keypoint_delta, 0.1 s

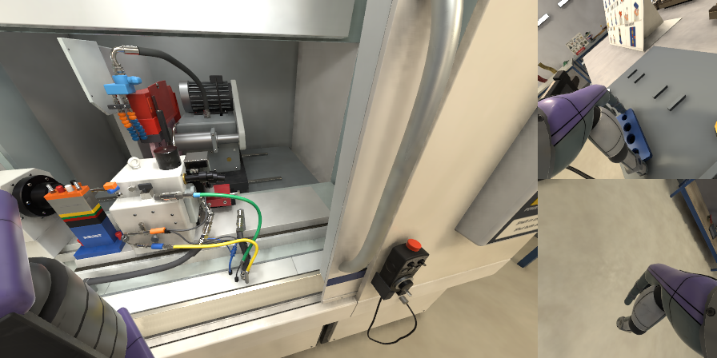R 330 817 -270, -32 88 -36, 90 39 16, 13, tips 14 27 125, 15 67 125, 6 43 74, -10 40 66. L -505 516 -328, 0 100 -2, -2 2 100, 60, tips 15 6 124, 15 -94 126, 6 -44 67, -10 -40 60. Base. Head 37 31. Camera 1457, 0 52 85, 100 0 0

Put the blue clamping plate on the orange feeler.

R500500500504502500496498499t500501500i500499499m500500500r500500500 L501500500500500483500500513t501479502i500515501m500500497r500499498 B500500500
